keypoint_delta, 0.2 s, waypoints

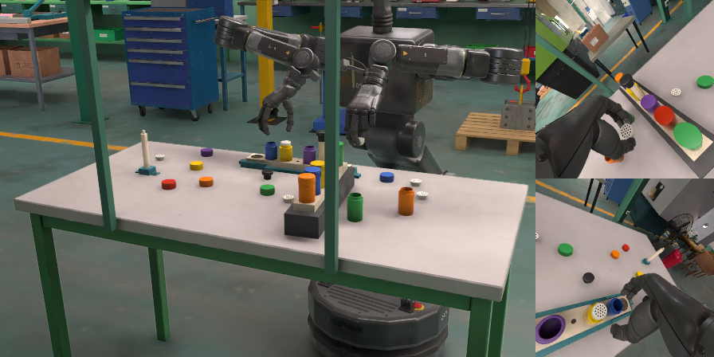R 15 512 1878, 0 100 0, -94 0 -35, 55, tips 15 11 124, 24 81 125, 6 82 126, -10 40 66, -21 39 59. L 217 459 1571, 0 100 0, 55 0 83, 23, tips 15 -25 124, 23 -63 126, 6 -64 125, -10 -43 56, -22 -42 51. Base. Camera 632, -1 34 94, 100 3 0

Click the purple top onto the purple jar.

R450510530503500489497500511t500500500i500500500m500500500r500500500l500500499 L480500550492500487508500513t502480495i499512497m500508497r500500500l501500500 B500500500
